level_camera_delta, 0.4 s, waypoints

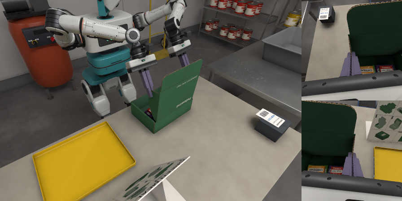R 8 506 634, 31 84 -45, -82 0 -57, 2. L 205 506 797, 39 84 -39, -71 0 -71, 2. Base. Camera 734, 1 65 76, 100 -1 0

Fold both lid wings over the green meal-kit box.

R460560550492500489498 L460560550487500496498 B500500500
